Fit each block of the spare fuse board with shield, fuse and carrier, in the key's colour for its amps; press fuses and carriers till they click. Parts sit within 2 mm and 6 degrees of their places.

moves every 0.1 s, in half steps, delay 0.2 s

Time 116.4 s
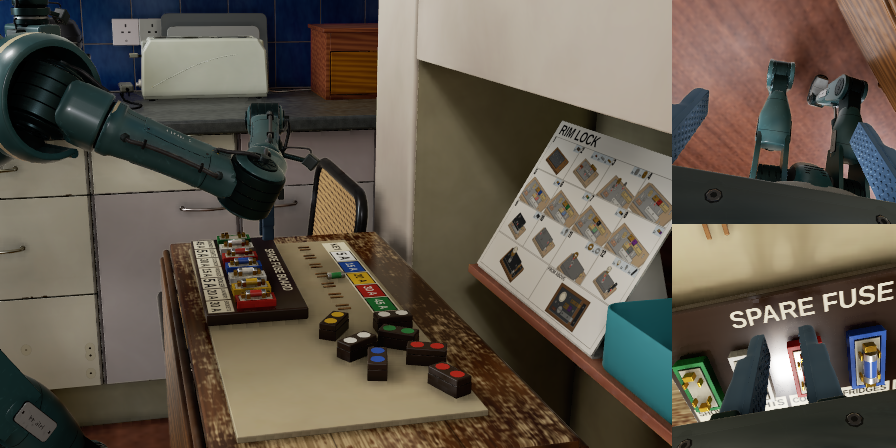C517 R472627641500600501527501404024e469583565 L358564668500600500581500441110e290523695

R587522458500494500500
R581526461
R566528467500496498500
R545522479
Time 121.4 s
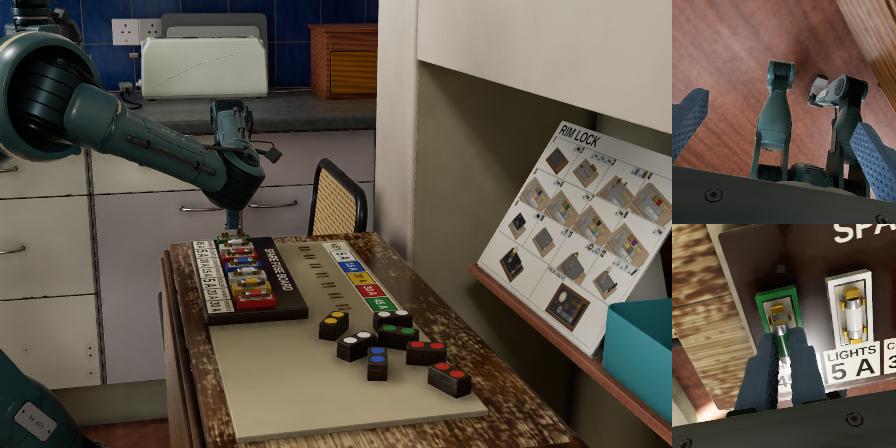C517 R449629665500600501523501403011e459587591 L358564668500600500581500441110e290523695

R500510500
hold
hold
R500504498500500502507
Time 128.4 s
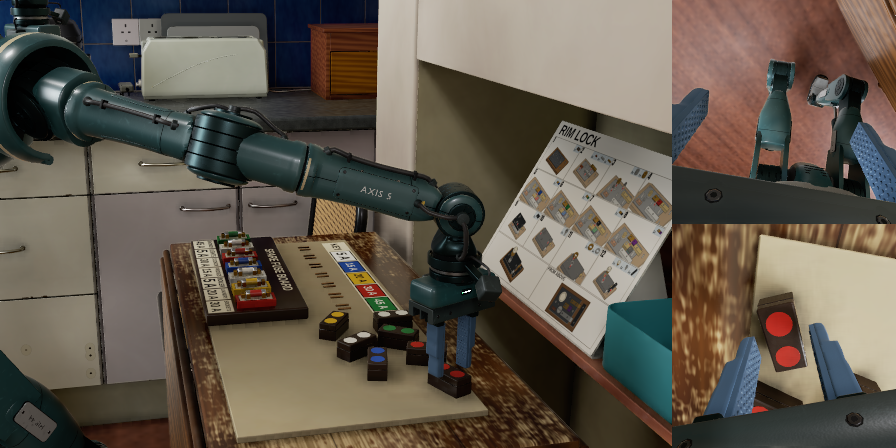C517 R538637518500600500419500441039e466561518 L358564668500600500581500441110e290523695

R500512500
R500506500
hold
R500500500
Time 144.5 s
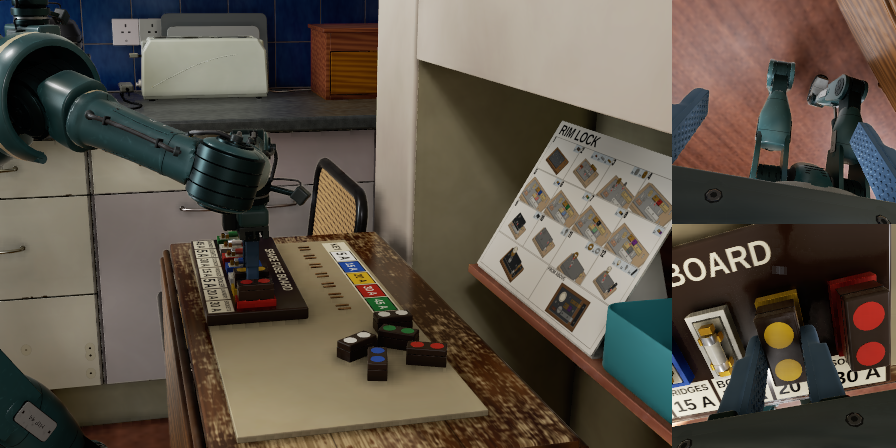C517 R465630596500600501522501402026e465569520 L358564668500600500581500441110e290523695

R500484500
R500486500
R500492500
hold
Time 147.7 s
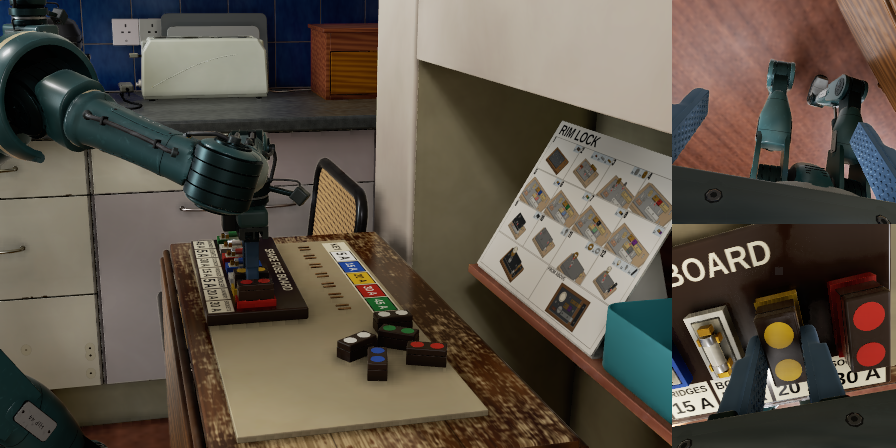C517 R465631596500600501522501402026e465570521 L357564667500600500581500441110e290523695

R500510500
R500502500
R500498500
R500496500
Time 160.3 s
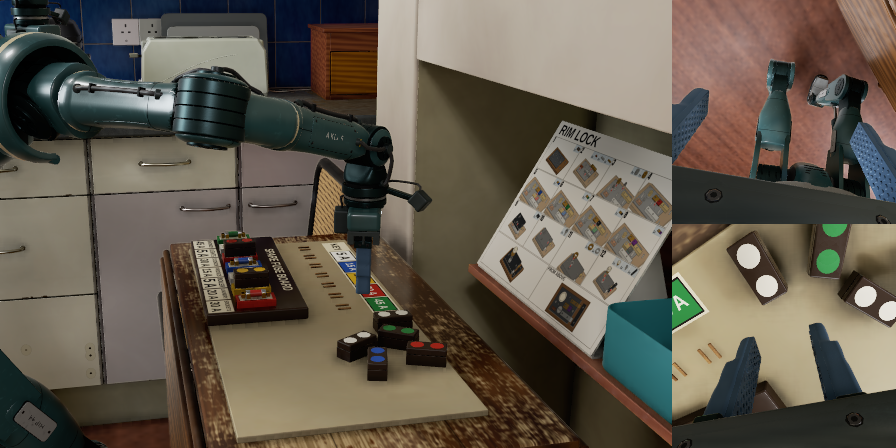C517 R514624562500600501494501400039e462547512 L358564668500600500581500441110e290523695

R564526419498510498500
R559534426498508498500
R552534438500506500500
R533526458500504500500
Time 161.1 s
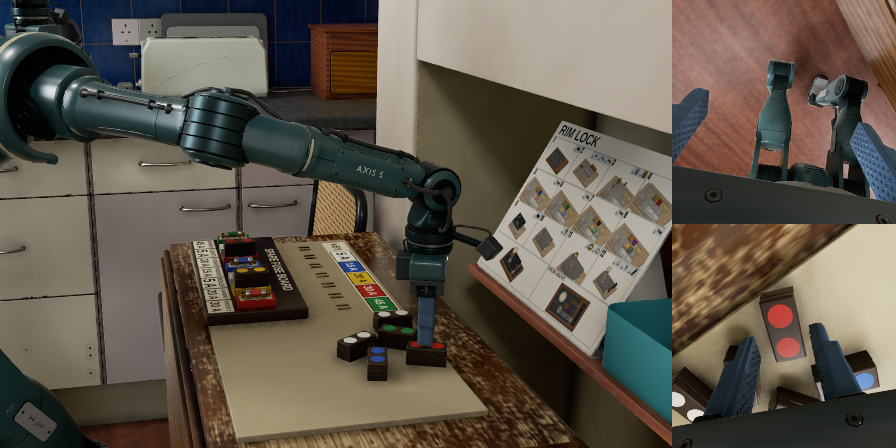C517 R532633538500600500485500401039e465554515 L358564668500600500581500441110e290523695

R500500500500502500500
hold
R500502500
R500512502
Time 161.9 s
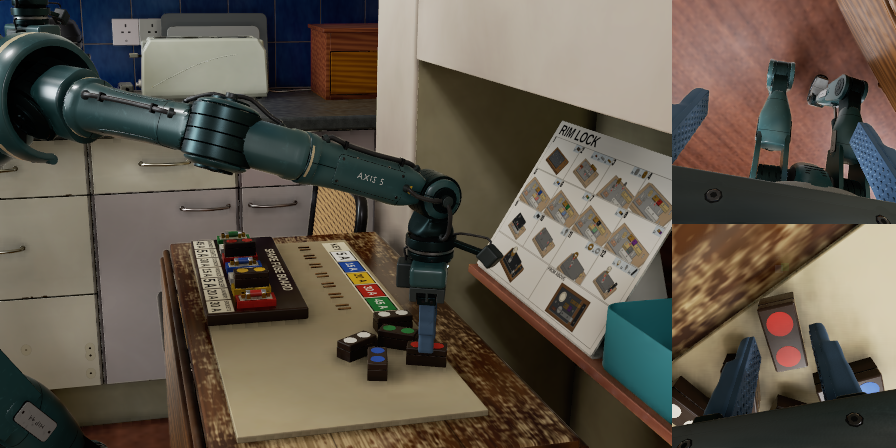C517 R532636539500600500485500401039e465556516 L358564668500600500581500441110e290523695

R500512500
R500506500
hold
hold
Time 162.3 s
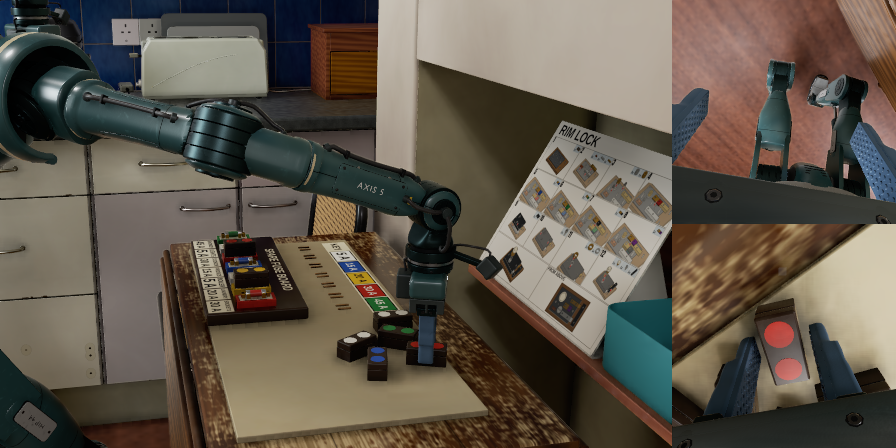C517 R532639539500600500485500401039e465558517 L358564668500600500581500441110e290523695

R500500500500502500461
hold
hold
hold
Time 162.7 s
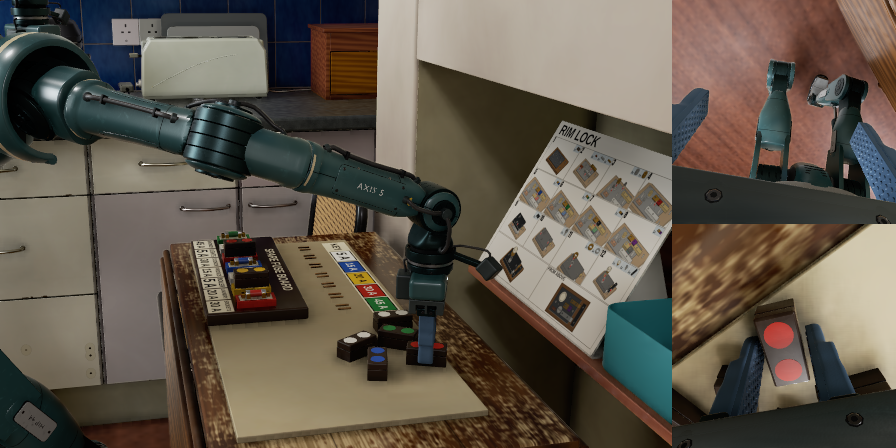C517 R532639539500600500484500401028e465558517 L358564668500600500581500441110e290523695

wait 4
R500486500
R500470500
R500448500
R496434504500498500500
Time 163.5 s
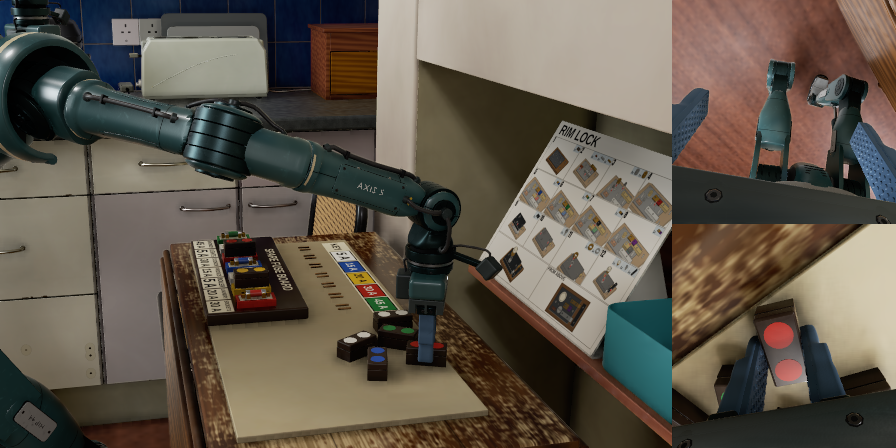C517 R533638538500600500484500401026e465556516 L358564668500600500581500441110e290523695

R478434514500496500500
R459446527500492500500
R435468543500490500500e477450471
R417488555500486502500
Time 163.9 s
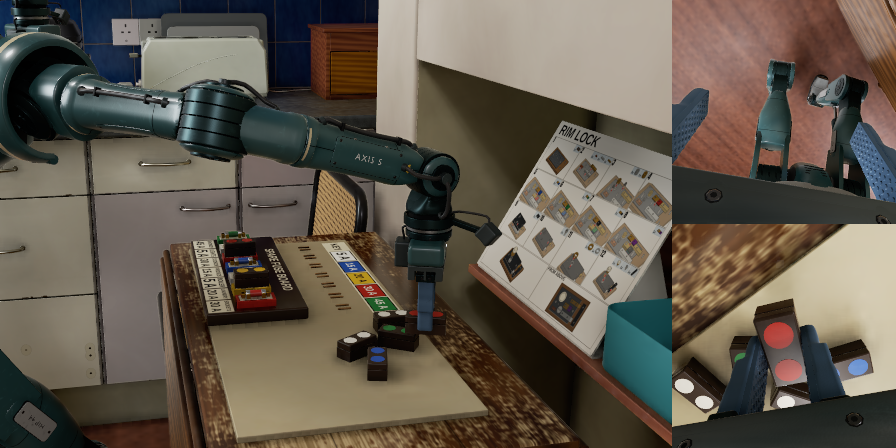C517 R530625541500600500486500401026e462546511 L358564668500600500581500441110e290523695

R408498560500484502500
R406502562500484502500
R406502564502484500500
R406502564502484500500
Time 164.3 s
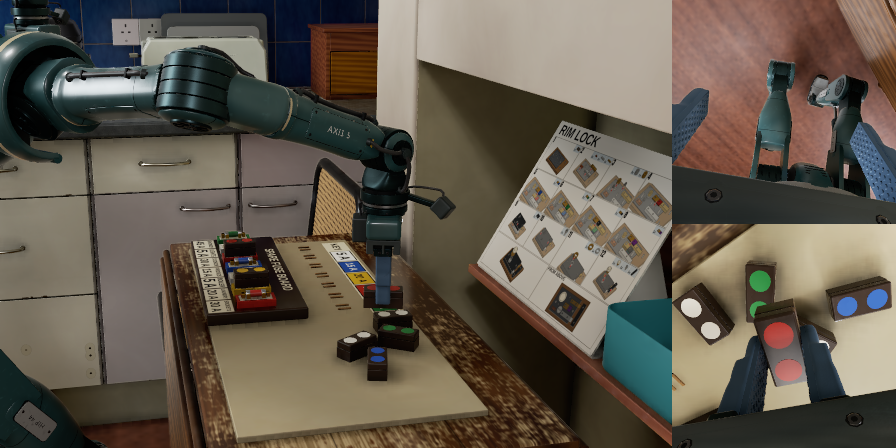C517 R512622552500600500496500400026e458538507 L358564668500600500581500441110e290523695

R406500562500484502500
R406500564500484502500
R408502562502484500500
R408502562502484500500
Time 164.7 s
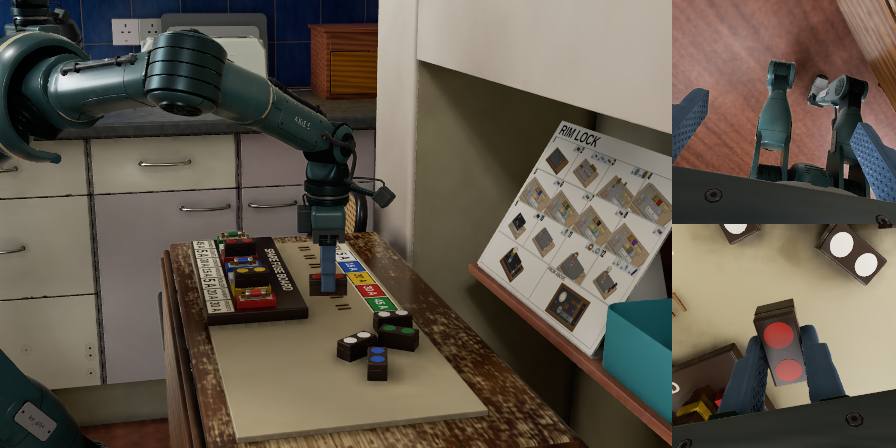C517 R492622566500600500508500400026e457536507 L358564668500600500581500441110e290523695

R413504556500486502500
R426506552500488502500
R450514534500490500500
R472518519
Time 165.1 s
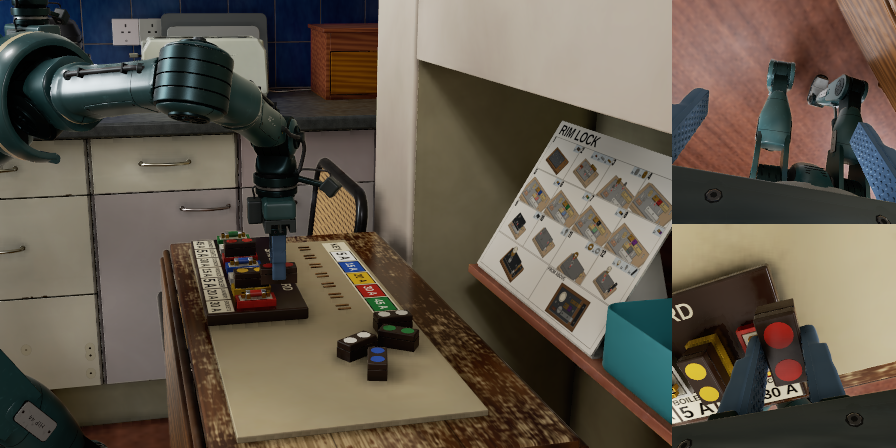C517 R473622578500600500519500402026e460542509 L358564668500600500581500441110e290523695

R489518507
R496512502
R500506500
hold
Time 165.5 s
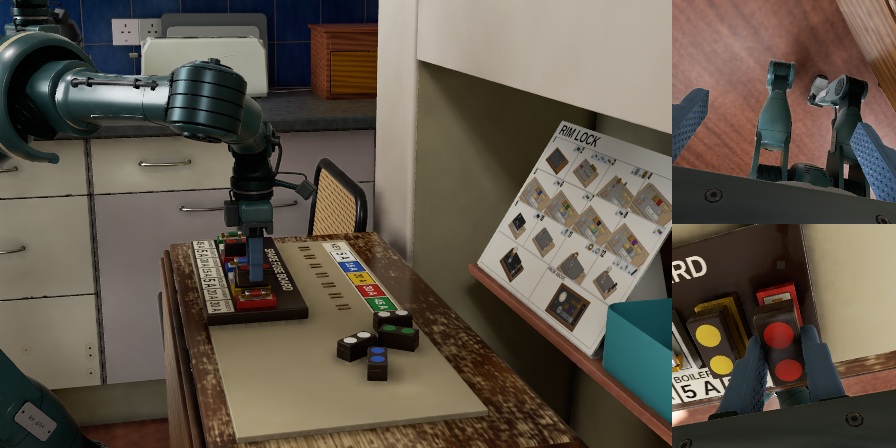C517 R468625582500600501522500402026e462545511 L358564668500600500581500441110e290523695

hold
hold
R500506500
R502512500
R502512500
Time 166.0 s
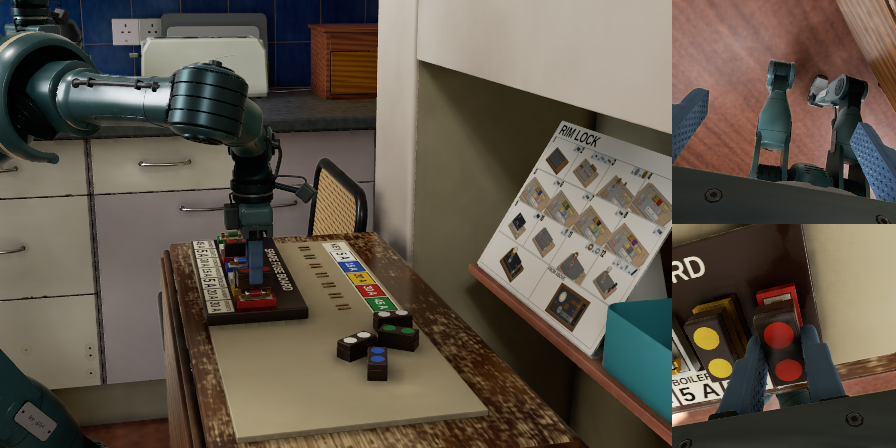C517 R468626582500600501522500402026e462546511 L358564668500600500581500441110e290523695

R500510500
R500510500
R500510500
R500508500
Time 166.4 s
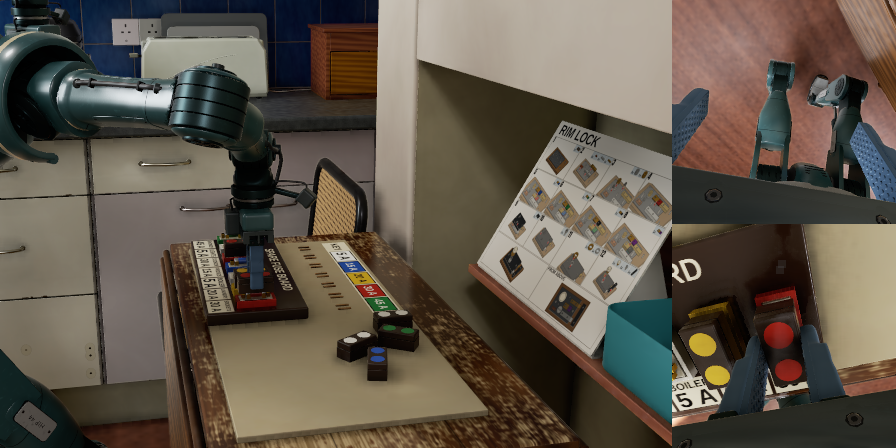C517 R468629582500600501522501402026e462547512 L358564668500600500581500441110e290523695

hold
hold
hold
R500504500
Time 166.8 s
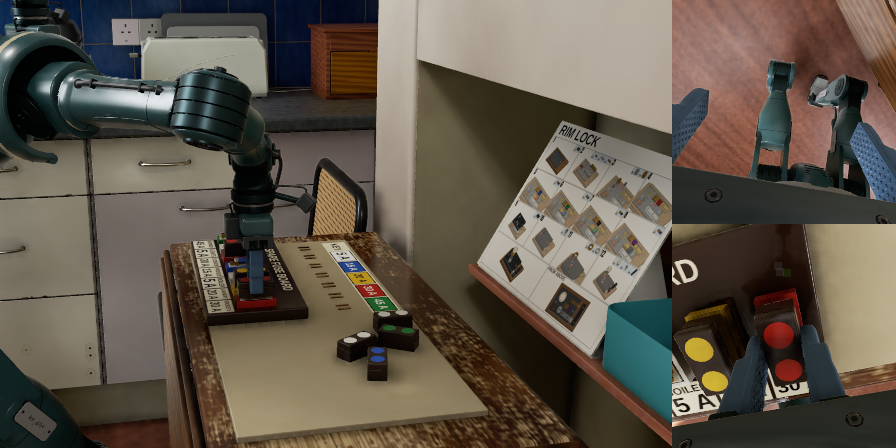C517 R468630582500600501522501402026e462547512 L358564668500600500581500441110e290523695

R500510500
R500514500
R500518500
R500522498
R500528498
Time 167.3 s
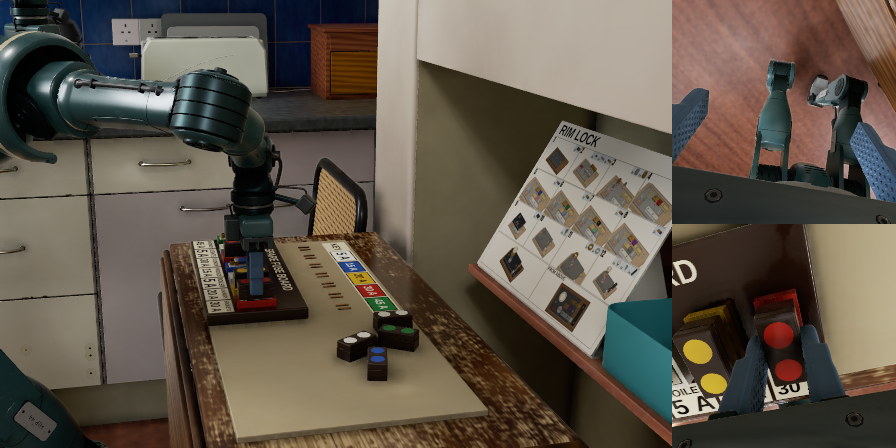C517 R468631582500600501522500402026e463548512 L358564668500600500581500441110e290523695

R500534498
R500538498
hold
hold
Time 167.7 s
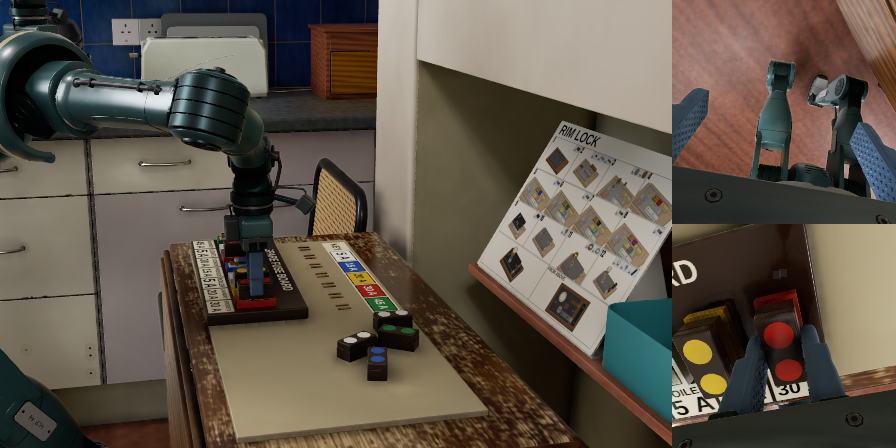C517 R468631582500600501522501402026e463548512 L357564667500600500581500441110e290523695

R500526498
R500516498
R500508500
R500502500
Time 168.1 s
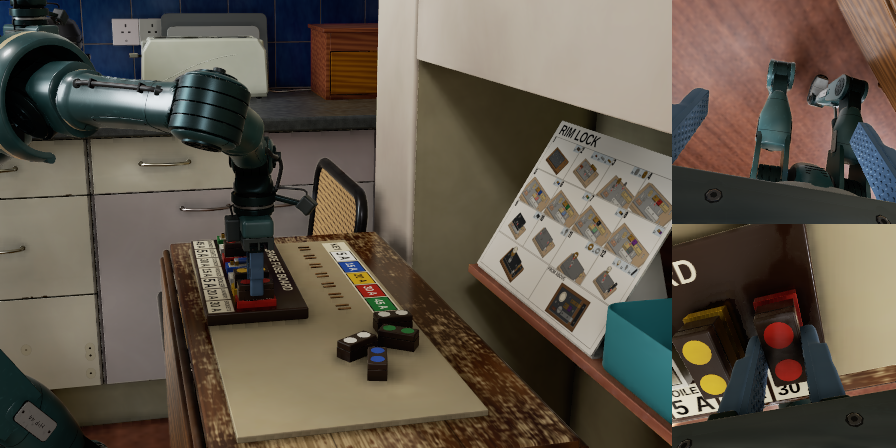C517 R468631582500600501522501402026e463548512 L358564668500600500581500441110e290523695

R500498500
R500496500
hold
hold
R500498500
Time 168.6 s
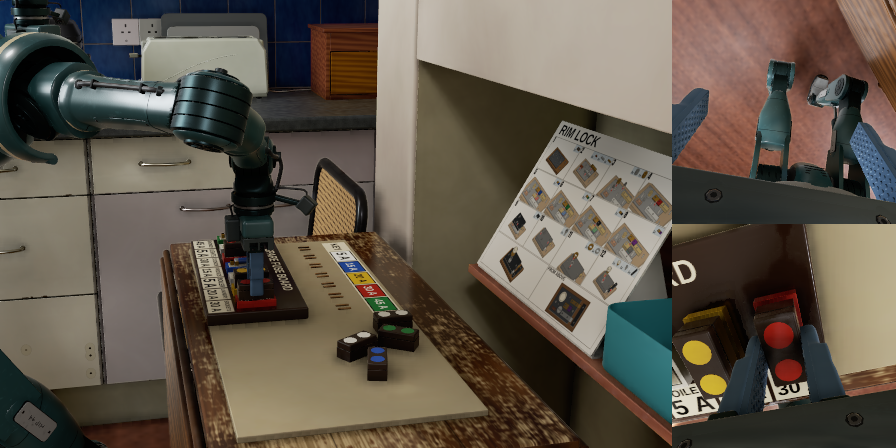C517 R468631582500600501522501402026e463548512 L358564668500600500581500441110e290523695

R500500500500500500510
hold
hold
hold
hold
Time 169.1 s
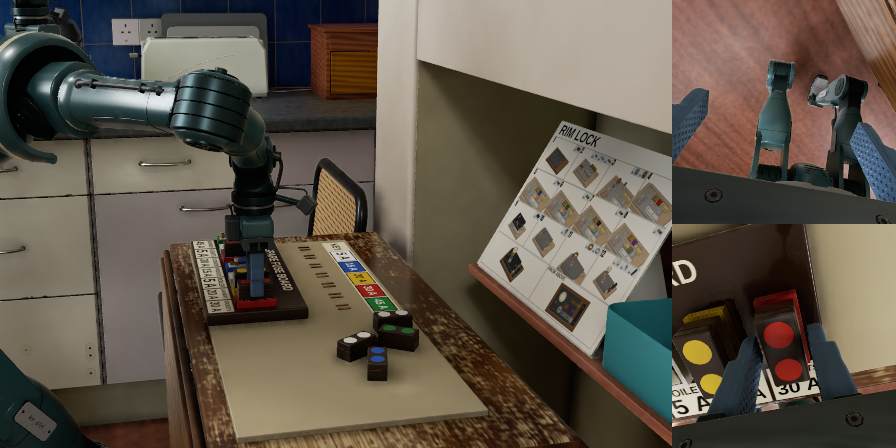C517 R468631582500600501522501402036e463548512 L358564668500600500581500441110e290523695

hold
R500490500
R500478498
R505466495500498500500
R511462489500494500503
R529474473500488500500
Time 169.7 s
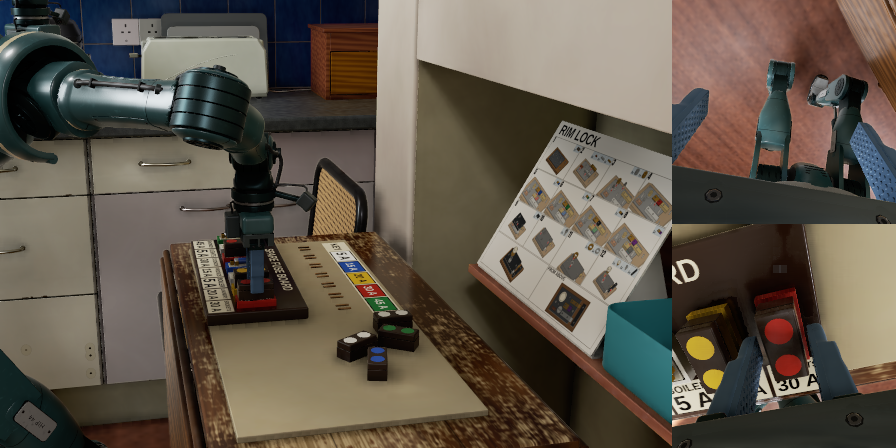C517 R468628582500600501522501403036e462545511 L358564668500600500581500441110e290523695

R547490457500480500500
R565498441500474500500
R574500432500470500500
R577504428500468500500e480476486
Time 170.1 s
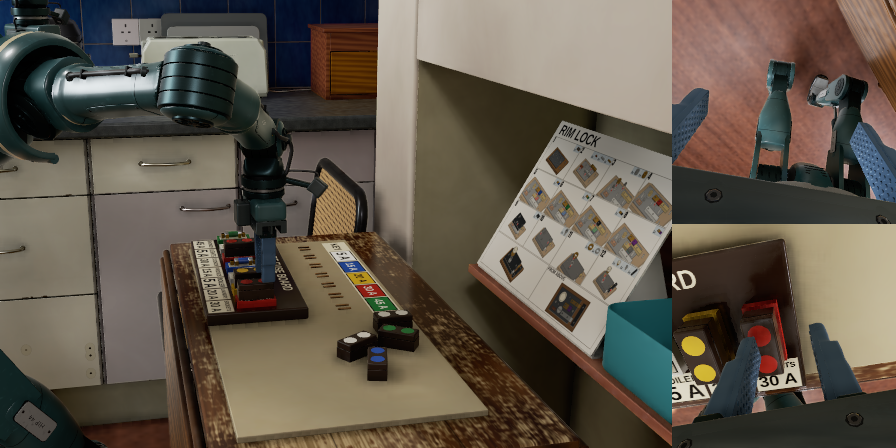C517 R475623575500600501533501406039e457536507 L358564668500600500581500441110e290523695

R577508428500468500500
R577516428500468500500
R577526430498468500500
R570534438498470500500
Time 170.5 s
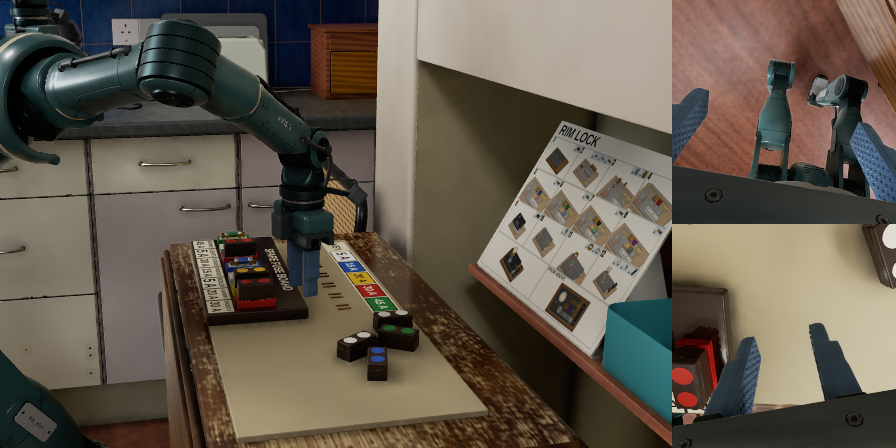C517 R492624560499600501553501415039e454533505 L358564668500600500581500441110e290523695

R561534447500474498500
R541524462500484498500
R521516478500490498500
R507508491
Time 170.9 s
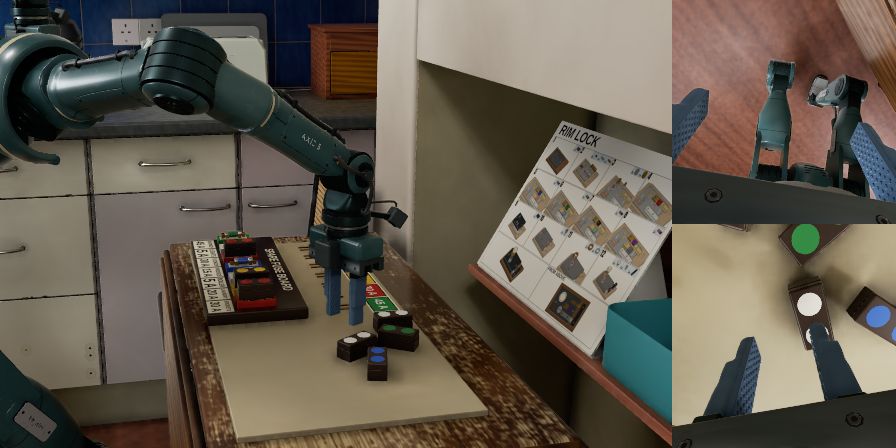C517 R506631547500600501569501428039e456536506 L358564668500600500581500441110e290523695

hold
hold
R500512502
R502522502
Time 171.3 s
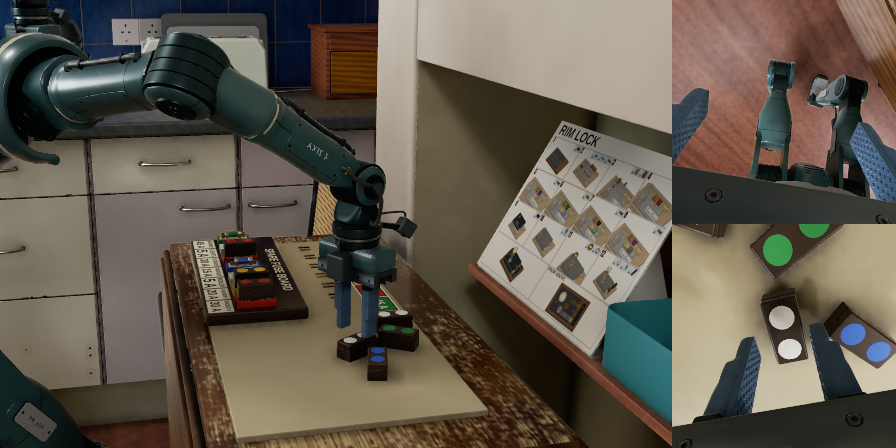C517 R507633545500600501571500430039e456537506 L358564668500600500581500441110e290523695

R502528502
R500524500
R498518500498500500500
R500512500
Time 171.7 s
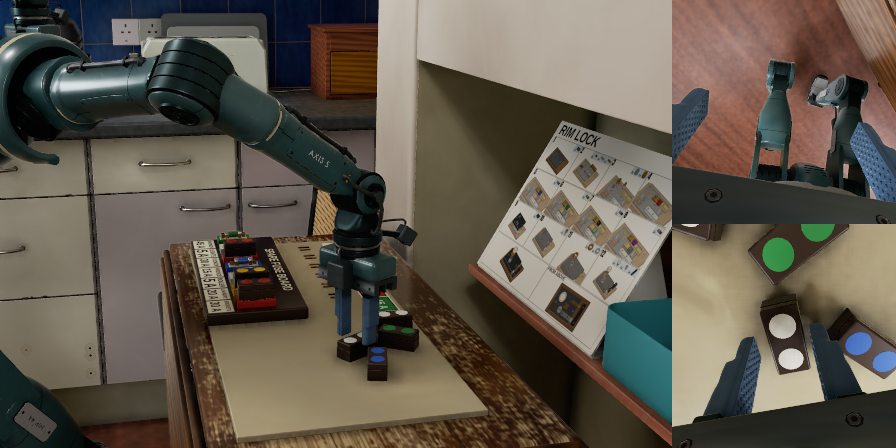C517 R508637546500600501571500430039e458539507 L358564668500600500581500441110e290523695

hold
hold
R500500500500502500461
hold
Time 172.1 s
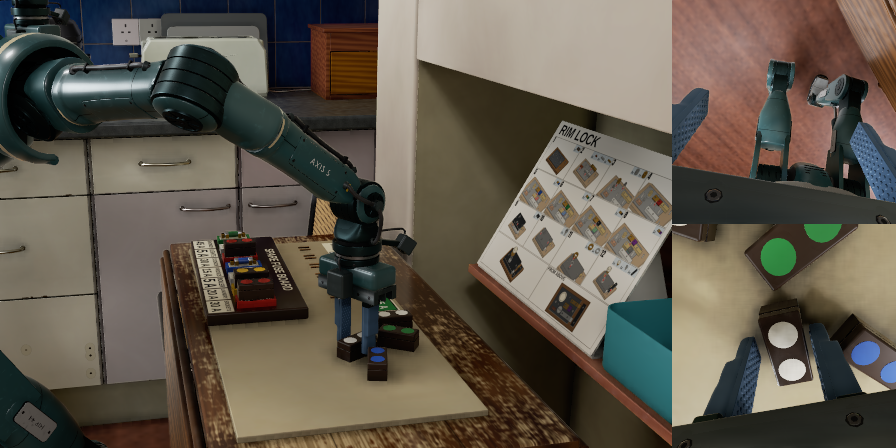C517 R507639545500600500571500430039e459540508 L358564668500600500581500441110e290523695

hold
hold
hold
hold
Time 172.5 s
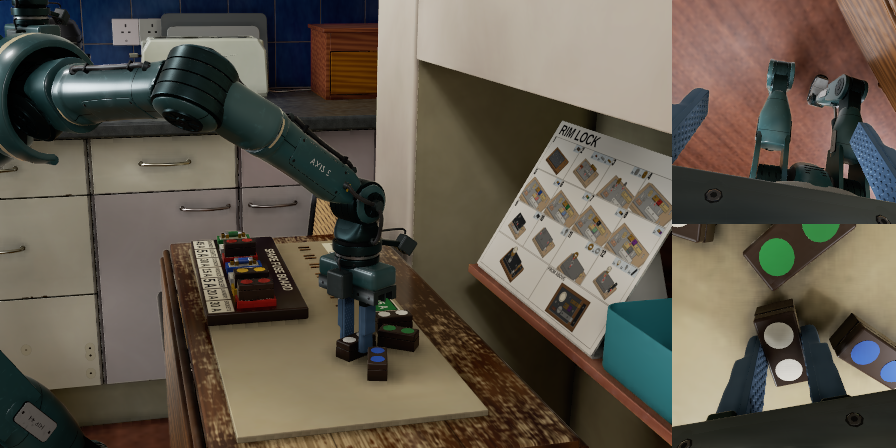C517 R507639545500600500571500429027e459540508 L358564668500600500581500441110e290523695

R500488500
R500472500
R500450500
R496436504
R488428517500504502500
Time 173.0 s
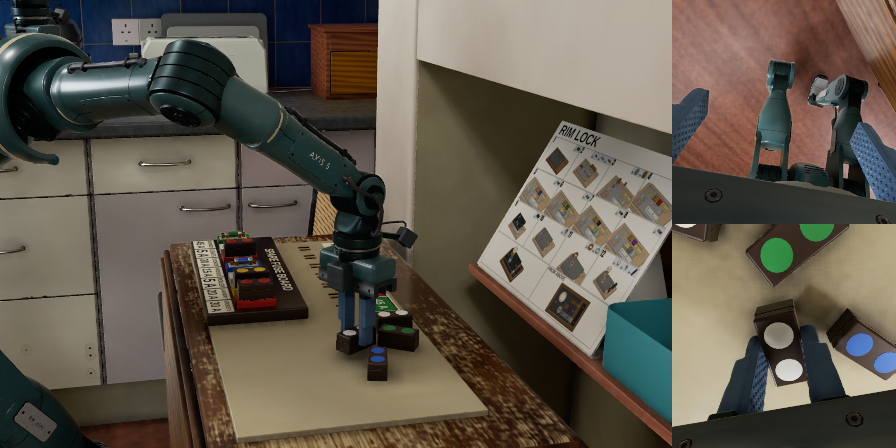C517 R507633546500600500571500429027e457537507 L358564668500600500581500441110e290523695

R476432535500508502500
R459448558500514500500
R445468574500518500500
R440488584500520500500
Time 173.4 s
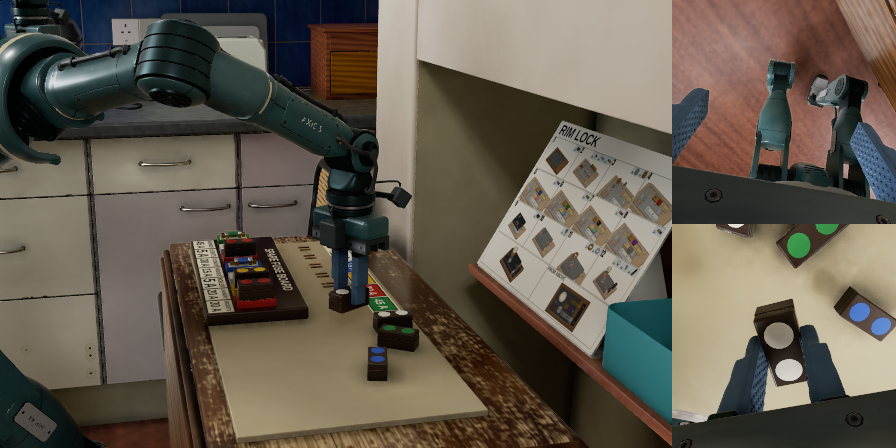C517 R502620553500600500566500425027e454532505 L358564668500600500581500441110e290523695

R437498587502522500500
R437502587502522500500
R437502587502522502500
R437502587500524502500
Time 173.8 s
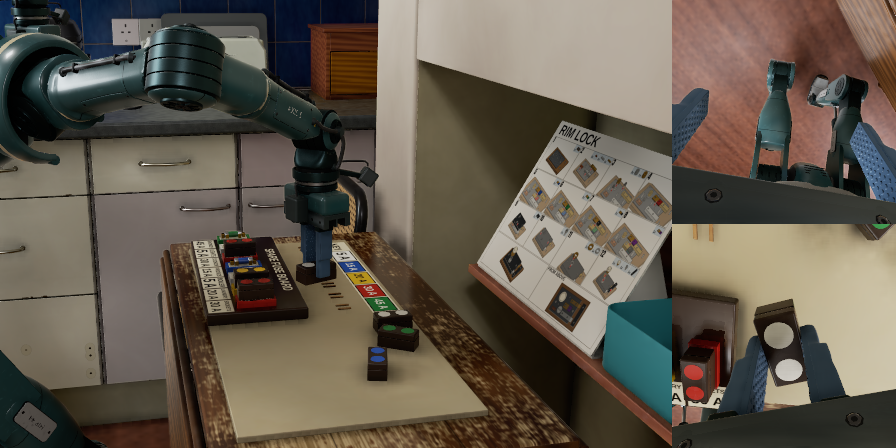C517 R489618571500600500554500416027e457537507 L358564668500600500581500441110e290523695

R437500587500524500500
R437500589500522500500
R437500589500522500500e533596562
R438502585502522500500
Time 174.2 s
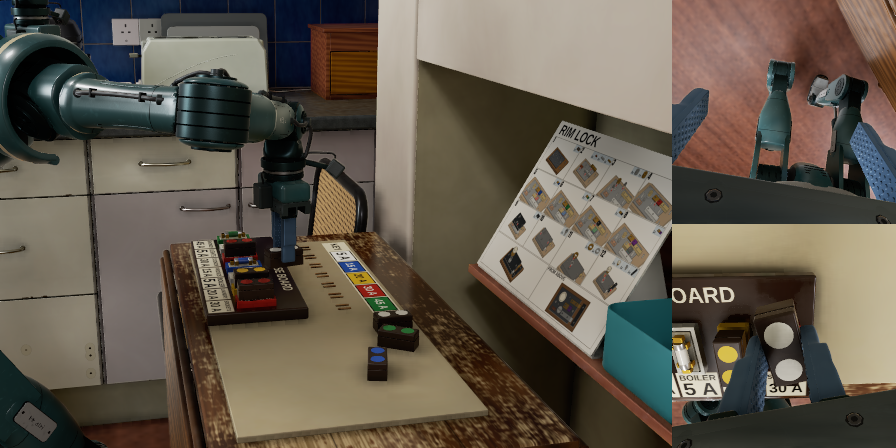C517 R476618590500600500539500408027e465554516 L358564668500600500581500441110e290523695

R440504582502520500500
R452514565500516500500
R468520547500512500500
R485528524
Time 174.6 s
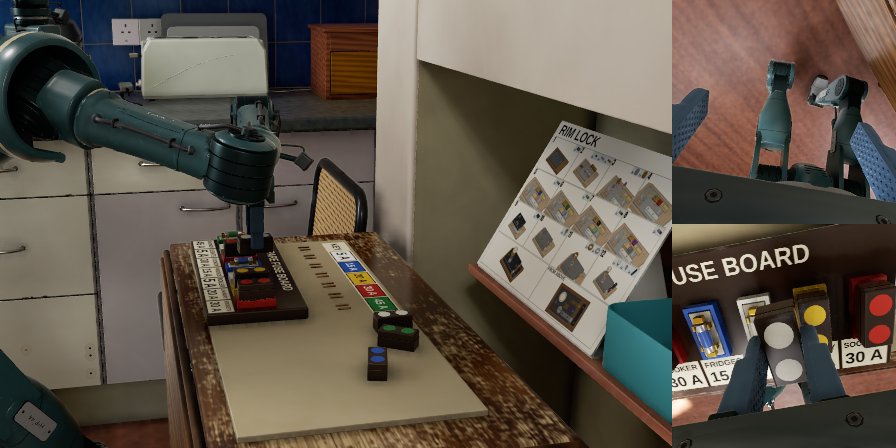C517 R464619607500600500526500403027e470571531 L358564668500600500581500441110e290523695

R495532507
R498528500
R500516498
R500508500
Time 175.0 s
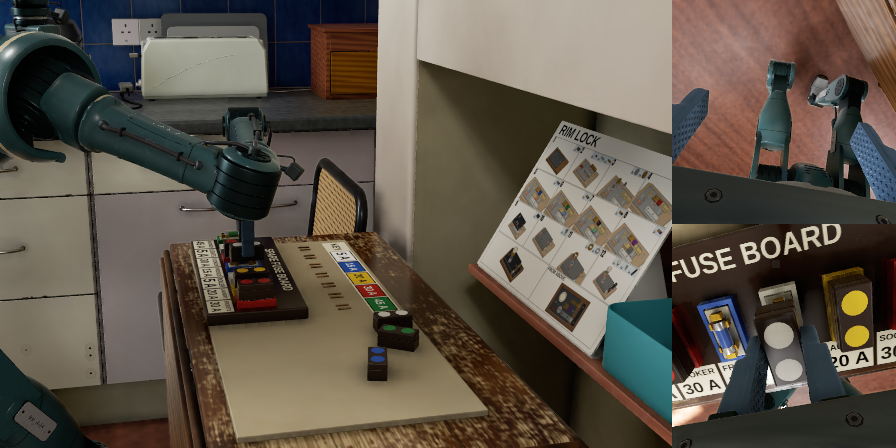C517 R462625610500600501523501403027e469575535 L358564668500600500581500441110e290523695

R500502500500502500500
hold
hold
R500506498
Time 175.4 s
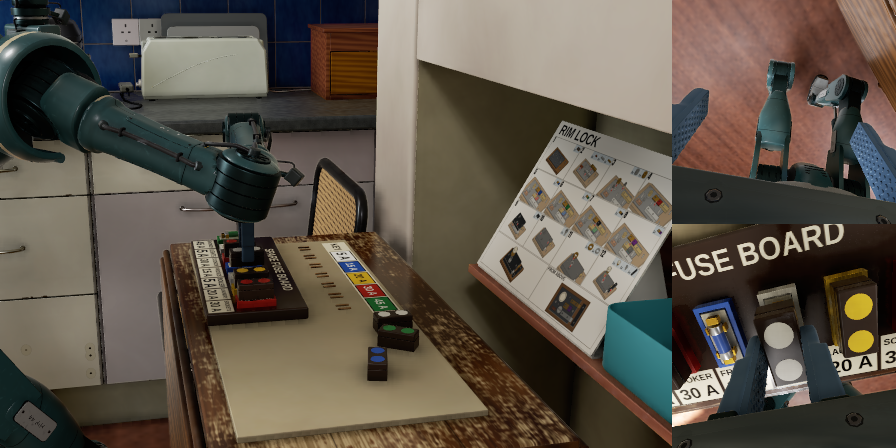C517 R462626610500600501522501402027e469576534 L358564668500600500581500441110e290523695

R500512498
R502512500
R500508502
R500510500
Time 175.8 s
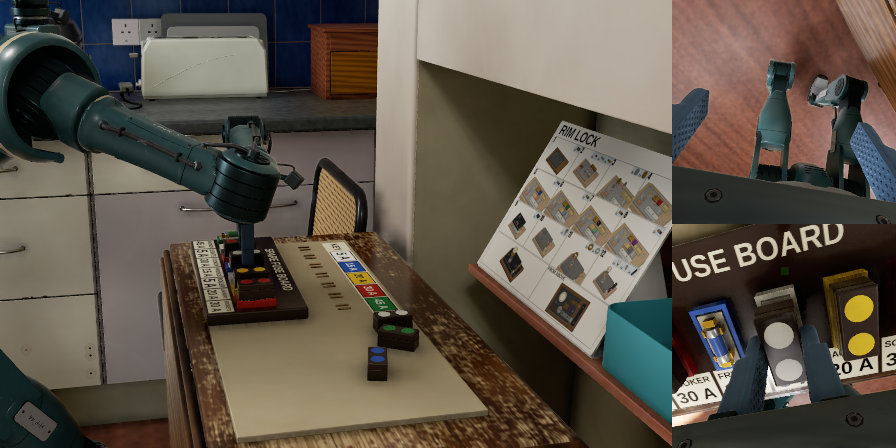C517 R462628610500600501522501402027e469576534 L358564668500600500581500441110e290523695

R500512500
hold
R500502500
hold
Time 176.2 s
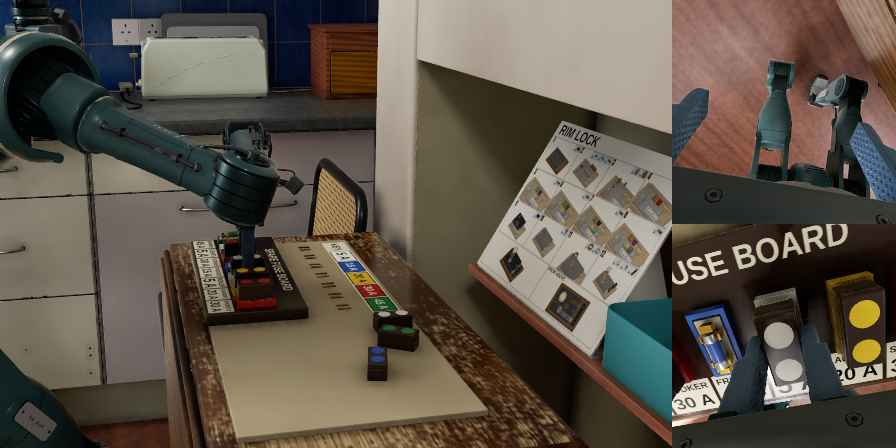C517 R462630610500600501522501402027e469577534 L358564668500600500581500441110e290523695

hold
R500506500
R500512500
R500514500
R500516500
R500522500
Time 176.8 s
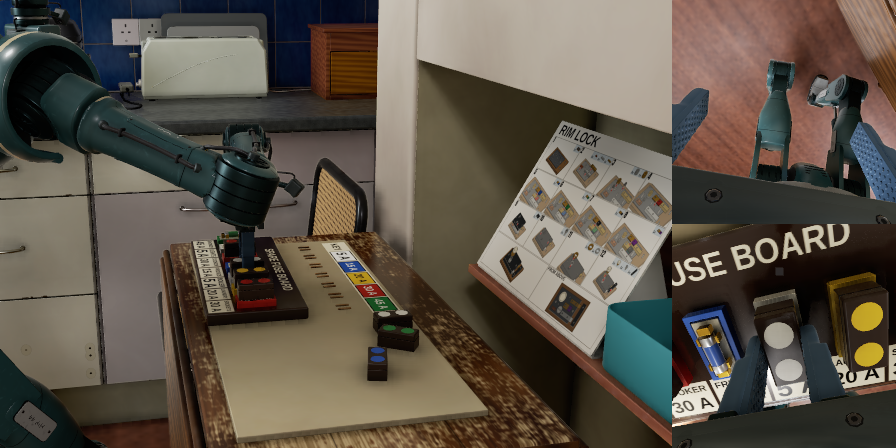C517 R462631610500600501522501402027e468577534 L358564668500600500581500441110e290523695

R500528500
R500534500
R500540500
hold
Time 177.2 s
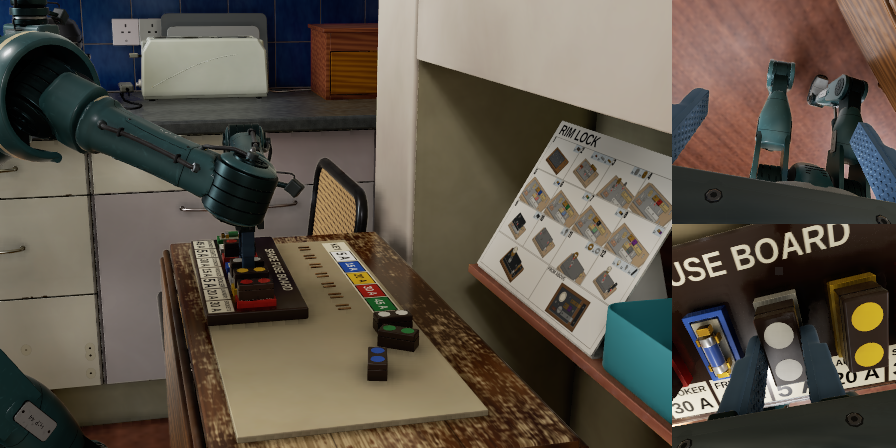C517 R462631610500600500522500402027e468577535 L358564667500600500581500441110e290523695

R500538500
R500528500
R500518500
R500510500
